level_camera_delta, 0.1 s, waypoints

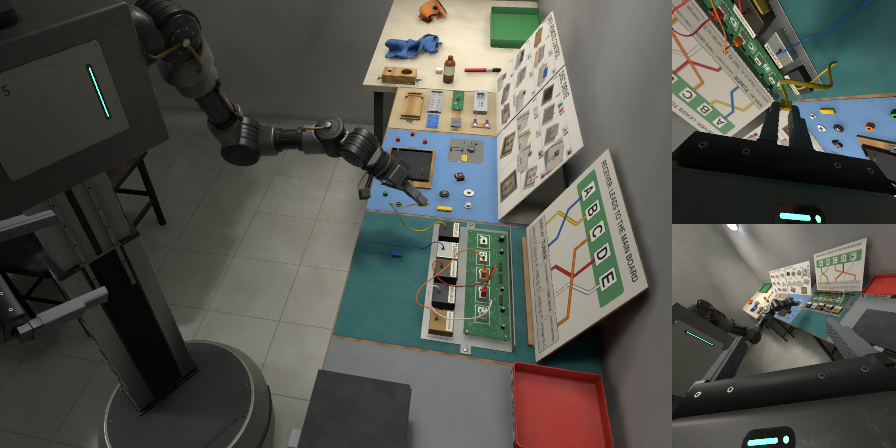R -330 420 413, 63 26 73, 62 39 -68, 110. L 176 846 1001, 73 66 -18, -26 51 82, 14. Base. Camera 1779, -3 68 74, 100 5 0

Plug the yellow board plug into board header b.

R499500501 L530500470446447518486 B500500499
